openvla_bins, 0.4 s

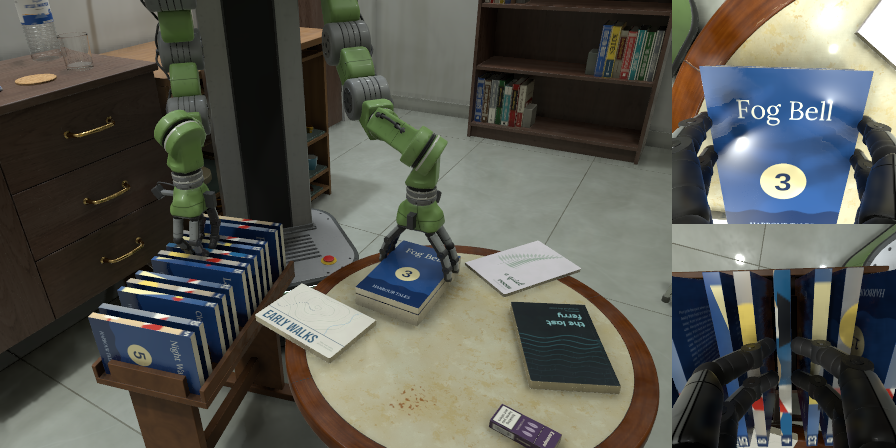R -289 50 1176, 4 87 48, 30 -47 83, 13, tips 18 -15 147, 18 14 146, -18 14 146, -18 -13 146. L 174 81 1167, 3 87 49, 84 24 -49, 126, tips 19 75 145, 18 -74 146, -18 -74 146, -18 75 145. Base. Camera 1150, -4 -87 -49

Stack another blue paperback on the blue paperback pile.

128 129 129 128 128 128 0 128 136 124 128 117 123 128 116 123 128 140 123 128 129 128 128 128 128 255 128 147 123 128 103 123 128 102 123 128 154 123 128 128 128
